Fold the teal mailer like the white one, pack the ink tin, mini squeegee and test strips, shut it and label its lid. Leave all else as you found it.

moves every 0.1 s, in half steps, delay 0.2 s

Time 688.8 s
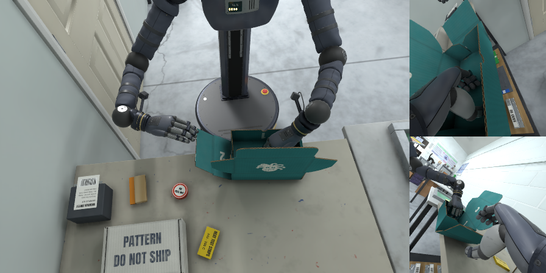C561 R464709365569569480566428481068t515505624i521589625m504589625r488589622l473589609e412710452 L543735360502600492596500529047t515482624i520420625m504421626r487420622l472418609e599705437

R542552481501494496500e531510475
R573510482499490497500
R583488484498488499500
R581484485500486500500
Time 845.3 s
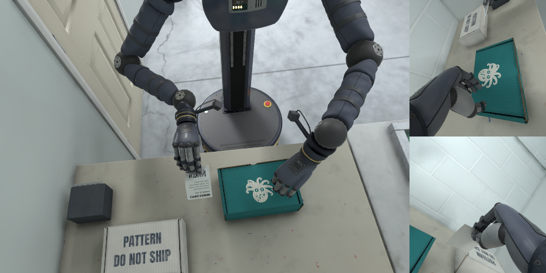C561 R482690327509562422507421439000t515540623i521550626m504552624r488547620l473549609e415692431 L543705322507600503585492553028t515474624i521432626m504431626r487431621l473429609e600663398

R608500491500498500500 L520498489503522499500
R607500493
R595500495
R583502496e577518483
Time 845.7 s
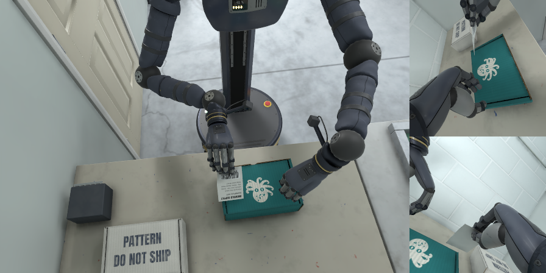C561 R503690325509562422507421439000t515540623i521550626m504552624r488547620l473549609e429697424 L547705319508600504592491538028t515474624i521432626m504431626r487431621l473429609e597660396

R570504497e568514489 L500500500
R559504499e556508490
R536502500e532502493
hold
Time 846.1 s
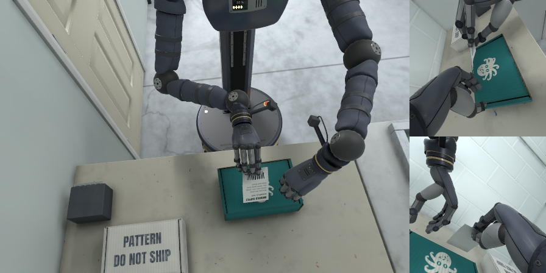C561 R520691324509562422507421439000t515540623i521550626m504552624r488547620l473549609e445701419 L547705319508600504592491538028t515474624i521432626m504431626r487431621l473429609e597659396

hold
hold
hold
R500514500498500499500
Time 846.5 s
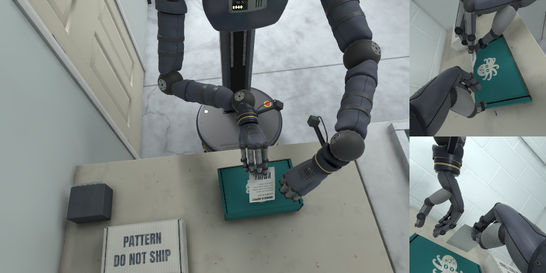C561 R523691324509562422507421439000t515540623i521550626m504552624r488547620l473549609e449701418 L547705319508600504592491538028t515474624i521432626m504431626r487431621l473429609e597659396

R502528501
R502536504497500501500
R501534506497500501500
R499534516494500498500
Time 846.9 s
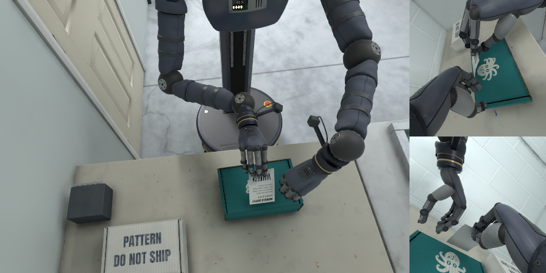C561 R523696325509561421507421440000t515540623i521550626m504552624r488547620l473549609e449702420 L547705319508600504592491538028t515474624i521432626m504431626r487431621l473429609e597659396

R499532526491500499500 L496500499
R497534529491500499500 L473502496
R496532527491500499500t501508498 L448502491
R495534521491500499500 L435504489
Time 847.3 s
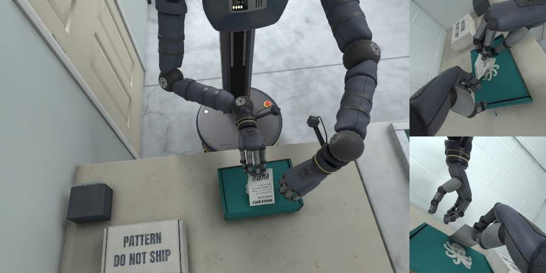C561 R523703329510556418507417444000t515540623i521550626m504552624r488547620l473549609e448705426 L545705319508600504592491538028t515474624i521432626m504431626r487431621l473429609e595659395

R496532519491500499500 L433508488
R499520512 L442516492
L454524493
R500500500t501509497i499491497m500495498 L472534495
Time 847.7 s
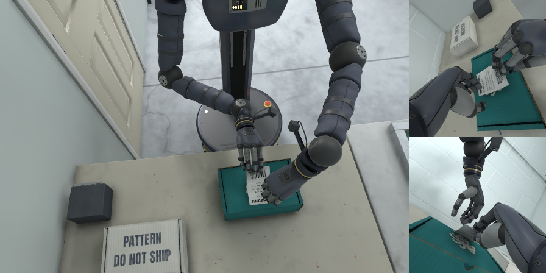C561 R522709333510552415506414449000t515540624i521550626m504552624r488547620l473549609e447707430 L531707317508600504592491538028t515474624i521432626m504431626r487431621l473429609e583658393

R500500500 L485540497
L496536499
L497526501
L500514500
